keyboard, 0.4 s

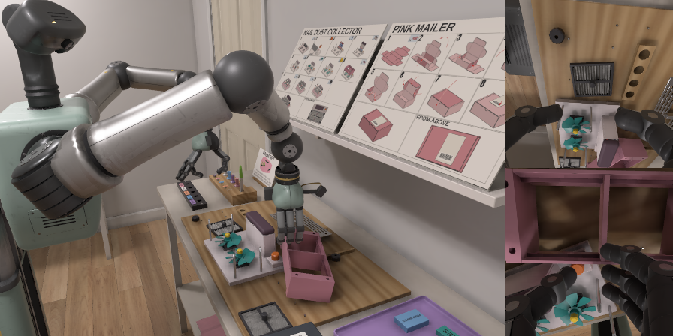R 70 491 900, -1 100 1, 9 1 -100, 24, tips 0 -21 145, 23 20 147, 0 20 147, -23 20 147. L -159 440 1225, 9 97 -23, 93 0 38, 47, tips 0 33 129, 23 -102 129, 0 -31 131, -23 -100 131. Base. Camera 614, -1 32 95, 100 4 0

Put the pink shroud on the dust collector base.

R> d39 f20 s20 e4 L> x1
